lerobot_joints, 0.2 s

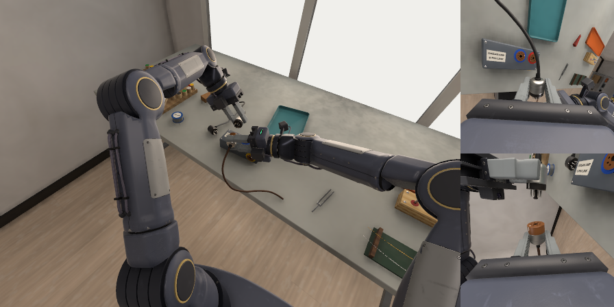R joints -15 61 24 80 58 39 145, 466 262 166, -12 96 -26, 17 -24 -96, 30. L joints 21 39 9 59 10 84 -10, 570 287 169, 4 -58 -81, 9 -81 58, 30. Torso joints 444. Camera 43 39 656, 58 31 -75, 47 -88 0
{"right_j1.pos": -15.0, "right_j2.pos": 61.1, "right_j3.pos": 23.7, "right_j4.pos": 80.1, "right_j5.pos": 57.5, "right_j6.pos": 38.6, "right_j7.pos": 144.6, "right_grip.pos": 27, "left_j1.pos": 21.0, "left_j2.pos": 38.8, "left_j3.pos": 9.0, "left_j4.pos": 59.4, "left_j5.pos": 9.8, "left_j6.pos": 83.7, "left_j7.pos": -9.7, "left_grip.pos": 27, "t1.pos": 444.2}

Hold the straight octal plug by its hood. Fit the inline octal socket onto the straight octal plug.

{"right_j1.pos": -11.2, "right_j2.pos": 63.0, "right_j3.pos": 30.6, "right_j4.pos": 84.4, "right_j5.pos": 67.0, "right_j6.pos": 31.1, "right_j7.pos": 138.4, "right_grip.pos": 0, "left_j1.pos": 22.0, "left_j2.pos": 39.0, "left_j3.pos": 10.7, "left_j4.pos": 59.6, "left_j5.pos": 11.0, "left_j6.pos": 85.1, "left_j7.pos": -13.2, "left_grip.pos": 0, "t1.pos": 444.2}
